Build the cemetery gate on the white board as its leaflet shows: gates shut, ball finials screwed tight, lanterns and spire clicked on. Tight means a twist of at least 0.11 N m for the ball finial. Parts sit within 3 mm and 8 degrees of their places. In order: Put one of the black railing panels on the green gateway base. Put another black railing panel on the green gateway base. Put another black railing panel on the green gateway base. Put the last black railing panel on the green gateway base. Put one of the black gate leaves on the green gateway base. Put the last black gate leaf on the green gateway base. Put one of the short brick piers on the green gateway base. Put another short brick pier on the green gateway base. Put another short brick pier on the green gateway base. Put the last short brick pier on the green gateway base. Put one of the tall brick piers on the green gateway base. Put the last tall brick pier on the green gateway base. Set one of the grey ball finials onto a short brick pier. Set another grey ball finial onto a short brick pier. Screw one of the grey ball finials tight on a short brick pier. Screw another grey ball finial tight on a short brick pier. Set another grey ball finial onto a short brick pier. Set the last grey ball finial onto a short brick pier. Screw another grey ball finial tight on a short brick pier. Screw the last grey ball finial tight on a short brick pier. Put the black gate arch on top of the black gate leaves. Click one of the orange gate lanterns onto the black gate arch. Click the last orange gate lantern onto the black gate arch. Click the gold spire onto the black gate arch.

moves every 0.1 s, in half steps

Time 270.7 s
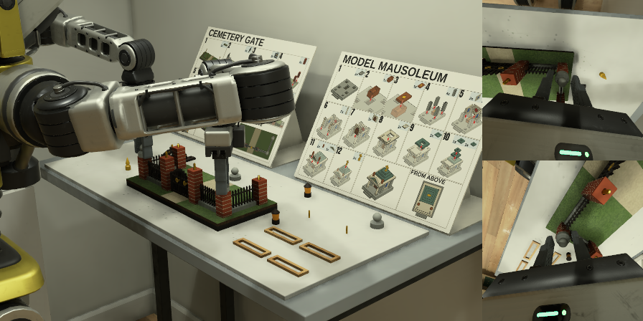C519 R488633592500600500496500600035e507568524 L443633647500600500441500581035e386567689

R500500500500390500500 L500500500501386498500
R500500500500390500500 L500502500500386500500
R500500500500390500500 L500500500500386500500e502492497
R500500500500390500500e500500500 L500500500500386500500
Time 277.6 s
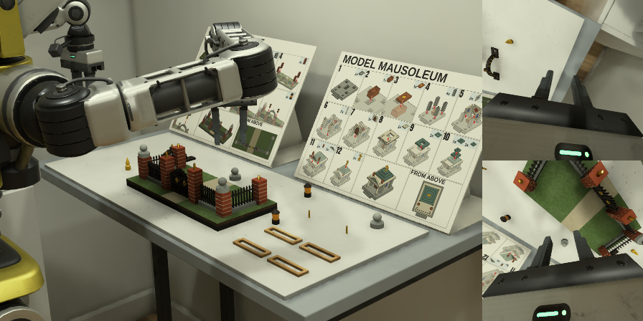C519 R491623632500600500400500493042e501569562 L402618701500600499426500568036e333574686

R504518551501432498500
R504522554501434498500
R505530549500442500500 L500498500
R503538546500450500500
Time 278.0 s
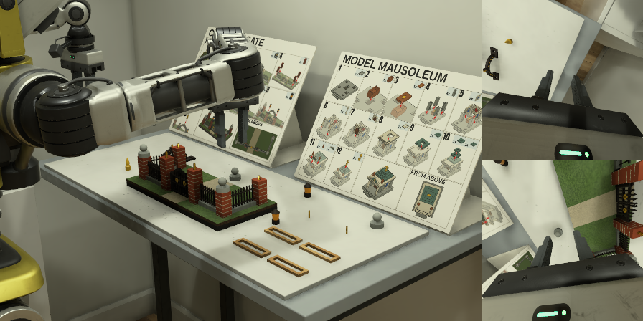C519 R492628644500600499418499442042e496573573 L402618701500600500426500568036e333574686

R503546538501462498500
R502550528503474499500
R501544516502486501500
R502532508500494500500
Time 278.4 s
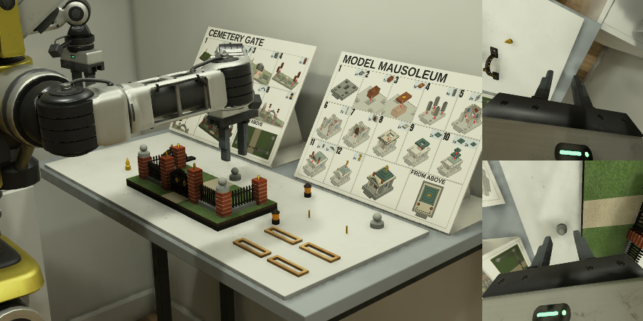C519 R492638651499600500432499427042e492579579 L402618701500600500426500568036e333574686

R501518503
hold
hold
R500500500
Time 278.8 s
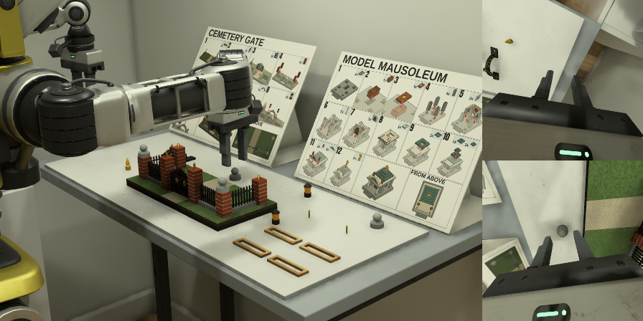C519 R492641651500600500433500426042e492580579 L402618701500600500426500568036e333574686

hold
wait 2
R500500500500494500500
R500500500500488500500
R500502500500480500500
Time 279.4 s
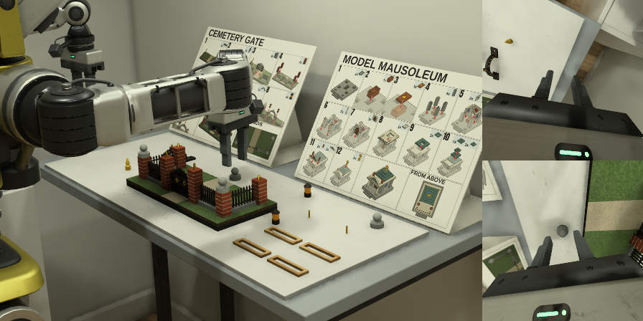C519 R492641651500600500437500422042e492580579 L402618701500600500426500568036e333574686

R499504502500470500500
R499504502500464500500
R500504500500462500500
R500506500500462500500
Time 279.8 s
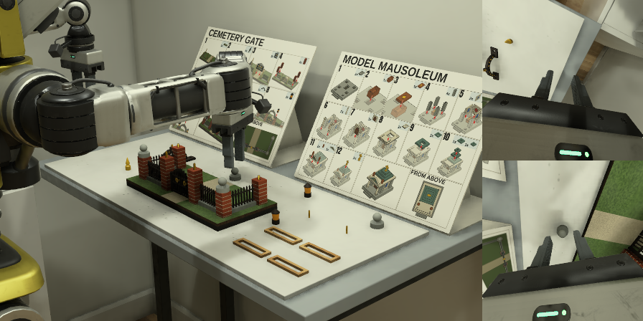C519 R492641651500600500457500410042e491580579 L402618701500600500426500568036e333574686

R500508500500464500500
R499508502501472498500
R502512501501478498500
R500522500500488500500
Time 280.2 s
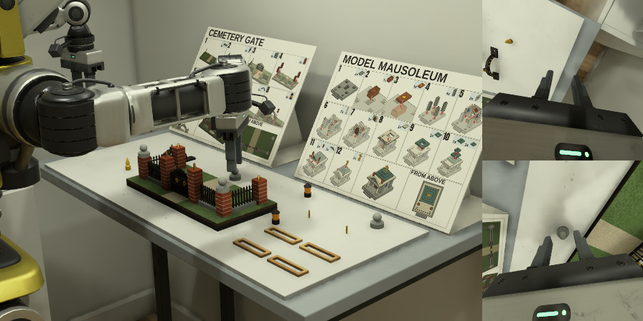C519 R492644651501600500479500402042e491582579 L402618701500600500426500568036e333574686

R500532500
R500530500
R500522500
R500510500
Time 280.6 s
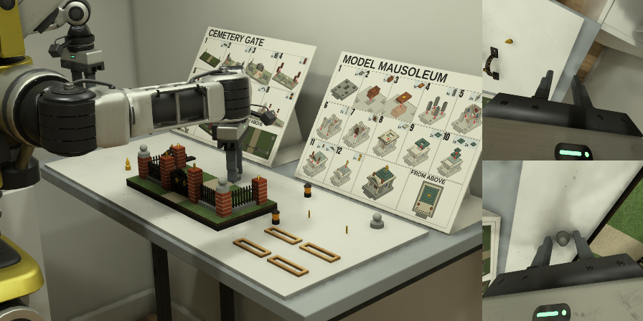C519 R492650651500600500480500402042e491585580 L402618701500600500426500568036e333574686

R500504500
hold
hold
R500500500500500500460
R500500500500500500460
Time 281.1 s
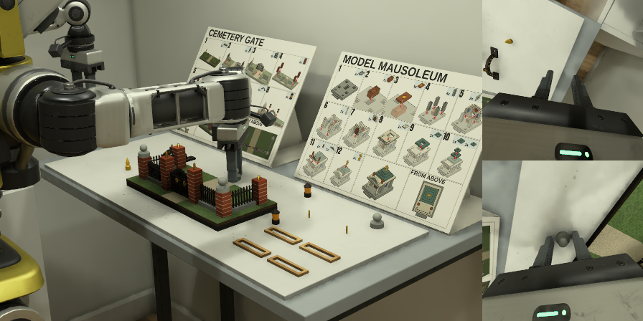C519 R492650651500600500479500402025e491585580 L402618701500600500426500568036e333574686

R500500500500500500464
hold
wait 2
R500486500
R497472501500498500500
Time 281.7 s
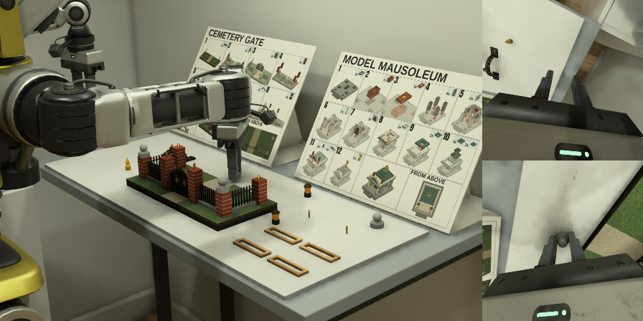C519 R492649651500600500479500402024e491584580 L402618701500600500426500568036e333574686

R494454501500494500500
R488442504500488500500
R481442506500480500500
R475450507500470500500
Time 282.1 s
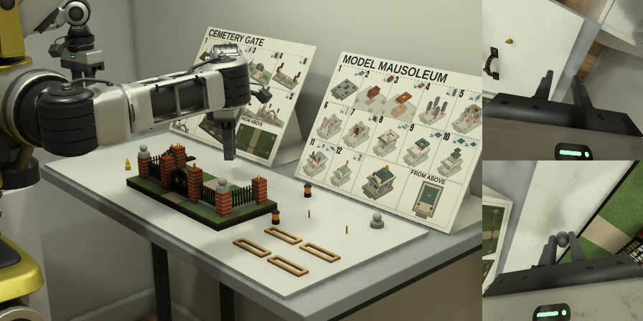C519 R490638652500600500488500401024e491579580 L402618701500600500426500568036e333574686

R469458510500458500500
R463466511499448502500
R462474510499438502500
R462480513500432500500
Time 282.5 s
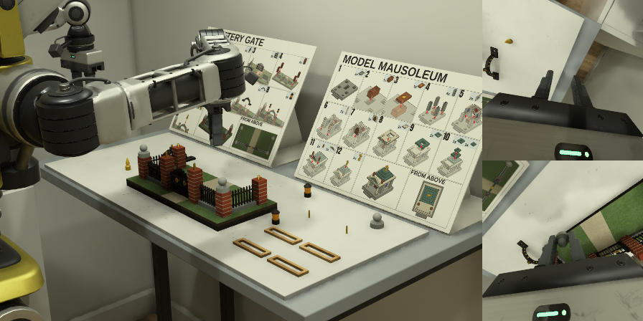C519 R481629655500600500532500405024e489575582 L402618701500600500426500568036e333574686

R462484513500430500500
R460488512500428500500
R459490513500428500500
R459492513500428500500
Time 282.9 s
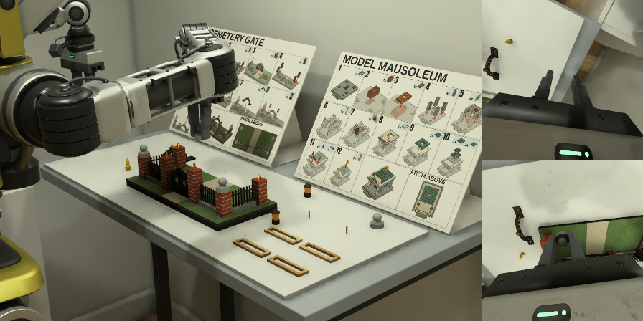C519 R472627657500600500576500435024e485574586 L402618701500600500426500568036e333574686

R458496512500430500500
R457498514500430500500
R458502512500438500500
R463504511500450500500
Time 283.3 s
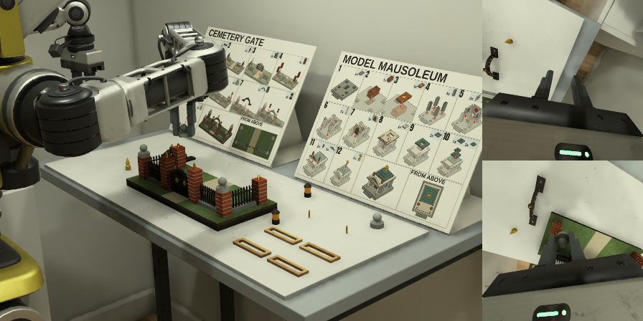C519 R463627660500600500598500478024e481574590 L402618701500600500426500568036e333574686

R475510507500468500500
R485514504500484500500
R493512503502494501500
hold
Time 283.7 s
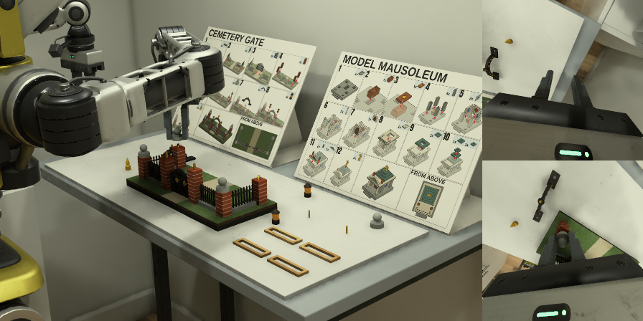C519 R461629661500600500599500490024e479575591 L402618701500600500426500568036e333574686

R500500500500500500500
hold
R500500500
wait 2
R500506500
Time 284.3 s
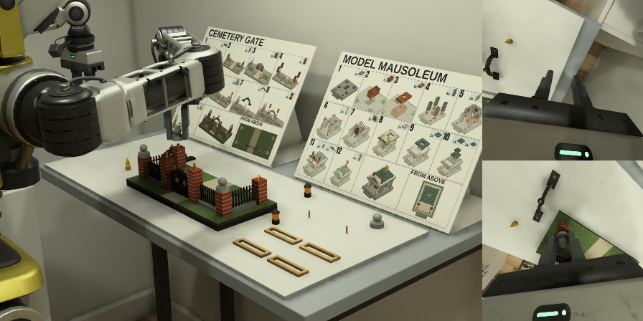C519 R461629661500600500599500490024e479575591 L402618701500600500426500568036e333574686

R500512500
R500514500
R500512500
R500510500
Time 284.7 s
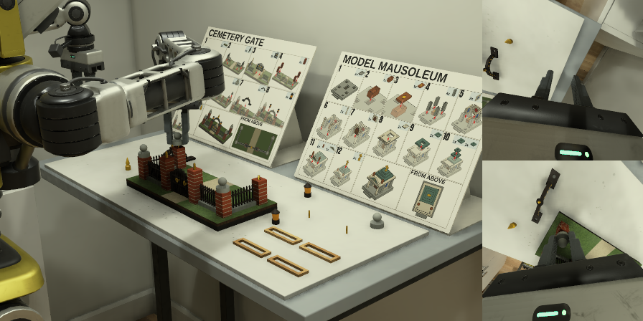C519 R461632661500600500599500490024e479577591 L402618701500600500426500568036e333574686

R500510500
hold
hold
R501502498500546500500
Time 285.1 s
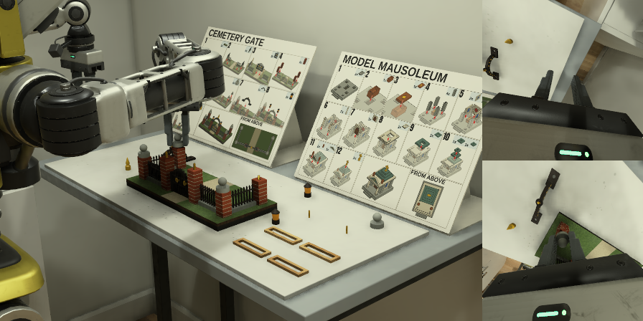C519 R461633661500600500599500486024e479577591 L402618701500600500426500568036e333574686

R501502498500594500500
R501502498499616502500
R500502500499618502500
R500502500500616500500
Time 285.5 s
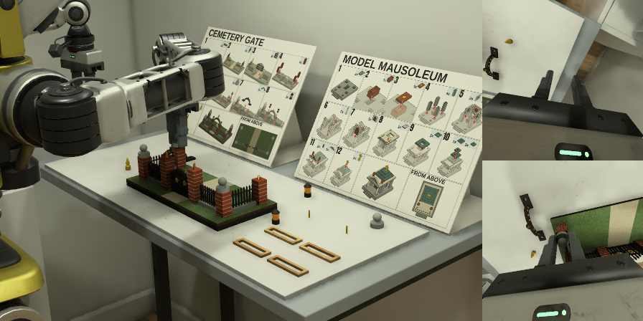C519 R461633661500600500555500417024e479577591 L402618701500600500426500568036e333574686

R500502500500616500500e499492502
R501502498499616502500
R501502498500616500500
R501502498500616500500
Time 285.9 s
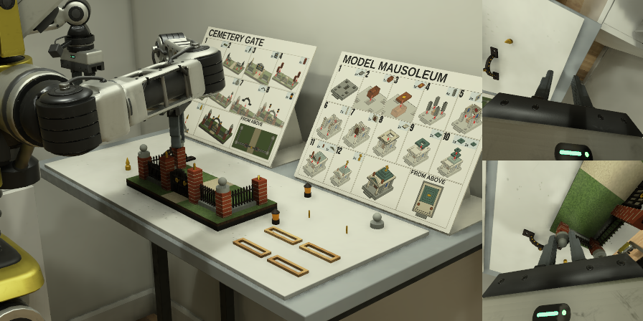C519 R461633661500600501473500404024e479575591 L402618701500600500426500568036e333574686

R500502500499616502500
R500502500499616502500
R500502500500618500500
R500502500500618500500
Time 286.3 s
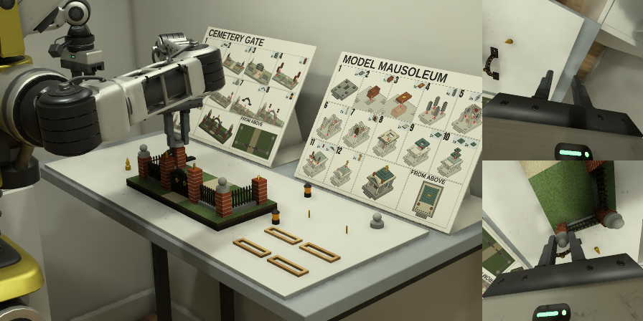C519 R461633661500600501409500459024e479575591 L402618701500600500426500568036e333574686

R500502500499616502500
R500502500499616502500
R500502500499616502500
R500502500499616502500
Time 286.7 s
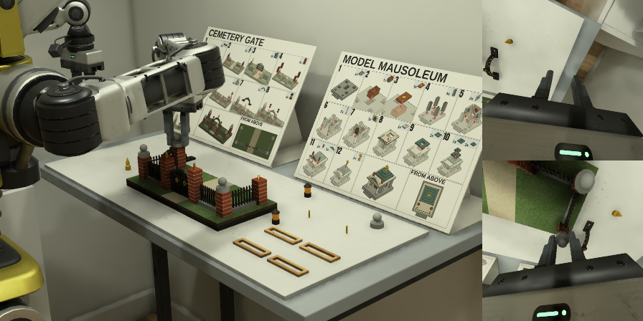C519 R461633661500600500405500532024e479574591 L402618701500600500426500568036e333574686

R500502500499616502500
R500502500500616500500
R500502500500616500500
R500502500500618500500e497488501
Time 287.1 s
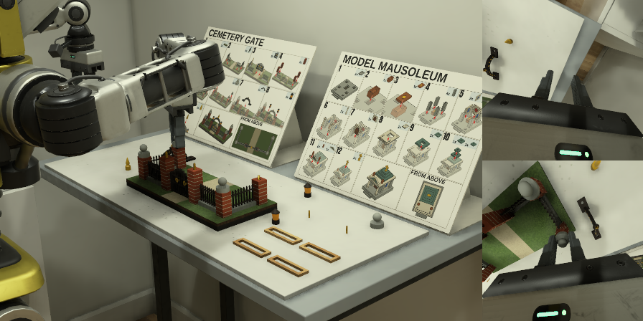C519 R461633661500600500473500596024e479573591 L402618701500600500426500568036e333574686

R500502500500618500500
R500502500500616500500
R501502498500616500500
R501502498500616500500
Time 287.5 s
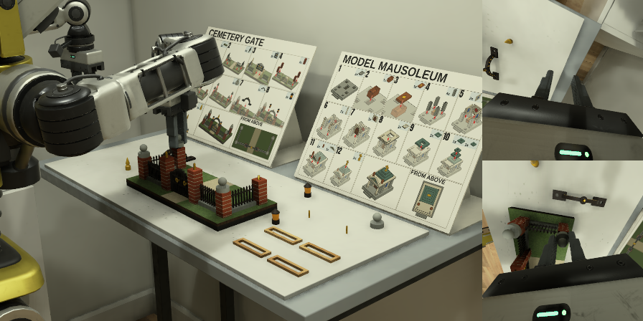C519 R461633661500600500556500583024e478571591 L402618701500600500426500568036e333574686

R500502500500608500500
R500502500500568500500
R500500500500526500500
hold
